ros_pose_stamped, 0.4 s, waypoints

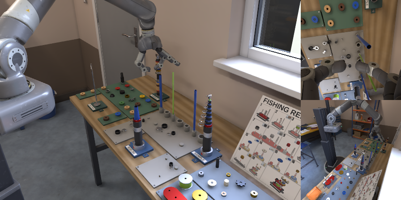R 716 -47 268, 5 -4 -100, 87 -49 7, 18, tips 0 -22 157, 30 122 159, 0 19 160, -30 125 157. Base. Camera -266 -850 763, 68 57 -46, 63 -78 -4
pose: {position: {x: 0.7156, y: -0.0468, z: 0.2681}, orientation: {x: 0.863, y: 0.504, z: 0.013, w: 0.031}}
gripper: {position: 0.0182}
thumb: {thumb_x: 0.0000, thumb_y: -0.0221, thumb_z: 0.1574}
index: {index_x: 0.0303, index_y: 0.1223, index_z: 0.1592}
middle: {middle_x: 0.0000, middle_y: 0.0194, middle_z: 0.1599}
ring: {ring_x: -0.0303, ring_y: 0.1247, ring_z: 0.1570}
base: {forward: 0.0000, left: 0.0000, turn_left: 0.000}

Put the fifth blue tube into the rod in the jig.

pose: {position: {x: 0.7741, y: -0.0498, z: 0.2451}, orientation: {x: 0.863, y: 0.504, z: 0.017, w: 0.029}}
gripper: {position: 0.0185}
thumb: {thumb_x: 0.0000, thumb_y: -0.0224, thumb_z: 0.1577}
index: {index_x: 0.0303, index_y: 0.1255, index_z: 0.1560}
middle: {middle_x: 0.0000, middle_y: 0.0197, middle_z: 0.1600}
ring: {ring_x: -0.0303, ring_y: 0.1246, ring_z: 0.1571}
base: {forward: 0.0000, left: 0.0000, turn_left: -0.001}
